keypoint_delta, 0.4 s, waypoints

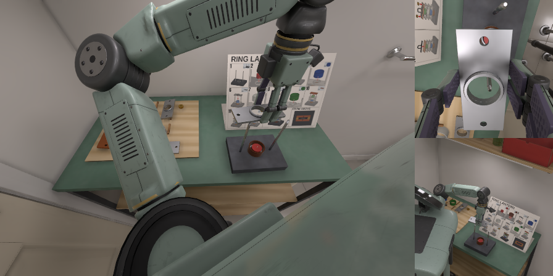R 157 252 302, 0 100 0, 20 0 -98, 58. Base. Head -27 52. Camera 481, 0 79 62, 100 0 0

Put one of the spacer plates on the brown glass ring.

R540512489512500490490499509 B500500500
